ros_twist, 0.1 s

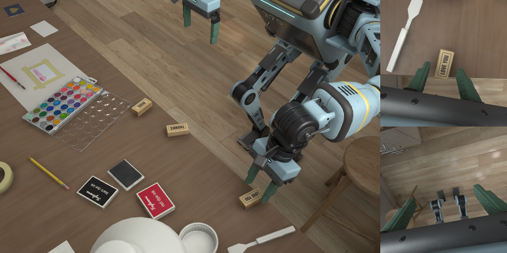R 497 -37 187, 0 0 -100, 0 -100 0, 110. L 703 413 53, 32 -6 -95, -16 -99 1, 50. Camera 1155 691 820, -44 -52 -73, -76 65 0

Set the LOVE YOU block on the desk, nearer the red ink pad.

right_twist: {linear: {x: 0.000, y: 0.000, z: 0.000}, angular: {x: 0.00, y: 0.00, z: 0.00}}
right_gripper: {position: 0.110}
left_twist: {linear: {x: 0.008, y: 0.001, z: -0.030}, angular: {x: 0.00, y: 0.00, z: 0.00}}
left_gripper: {position: 0.050}
